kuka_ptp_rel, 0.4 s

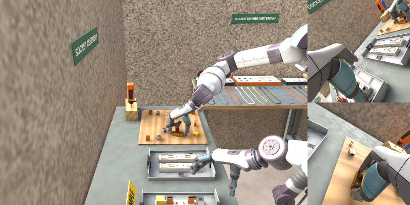R joints 81 44 -85 113 30 -79 83, 679 -123 882, 0 -1 -100, 99 -16 0, 35, tips 21 20 153, 21 96 155, 8 54 93. L joints 62 89 -70 131 25 -26 50, 557 345 971, 31 -4 -95, -84 45 -30, 119, tips 21 14 152, 30 -130 154, 6 -130 154. Torso joints 515. Base. Camera 698 1068 1592, 9 -91 -41, -100 -9 -1

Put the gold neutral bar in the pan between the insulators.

R: GRIP(17.4)
R: SET_thumb({thumb_x 0.8, thumb_y 7.7, thumb_z -0.8})
R: SET_index({index_x 1.1, index_y -8.3, index_z -0.8})
R: SET_middle({middle_x 0.0, middle_y 0.0, middle_z -3.6})
